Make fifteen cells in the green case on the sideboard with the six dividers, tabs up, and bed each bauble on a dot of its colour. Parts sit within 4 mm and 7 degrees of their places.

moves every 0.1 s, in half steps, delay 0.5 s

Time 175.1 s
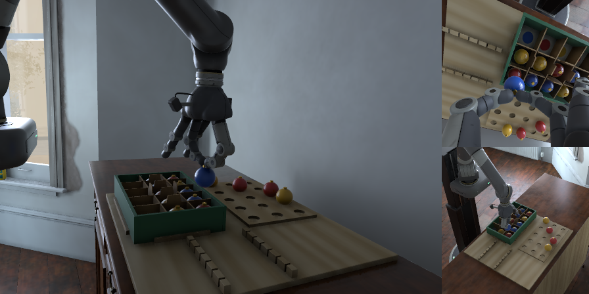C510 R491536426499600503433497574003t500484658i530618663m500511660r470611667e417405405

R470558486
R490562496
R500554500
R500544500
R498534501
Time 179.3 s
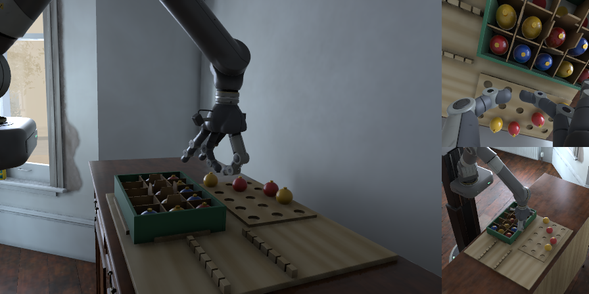C510 R508546454498600502435498576013t500481658i530625657m500517661r470625657e438418416

R568506564
R556512555
R543518540500500496500
R527520523
R514520512
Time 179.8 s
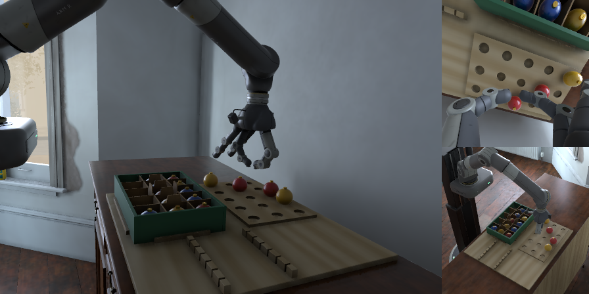C510 R529546474499600501435499576013t500481658i530625657m500517661r470625657e452435429

R506512504
R503504501
hold
hold
R499516498
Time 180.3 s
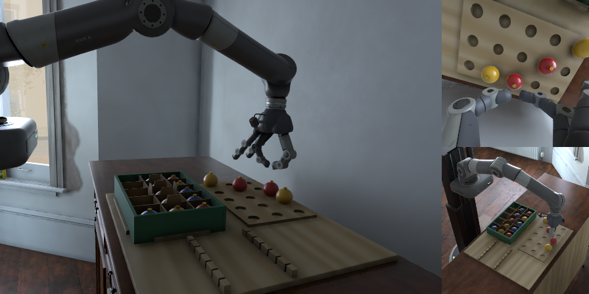C510 R543550487499600500436500577013t500481658i530625657m500517661r470625657e461454442

R499534498
R500536500
R500528500
R500520500
R499514498
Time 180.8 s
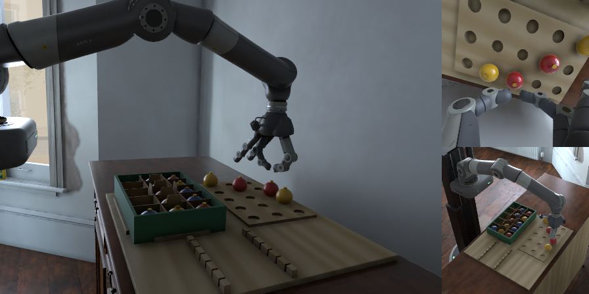C510 R544551488500600500436500577013t500481658i530625657m500517661r470625657e461454442

R500506500
R500502500
Rt500504500m500495500
Rt500505500m500494500
Rm500494499
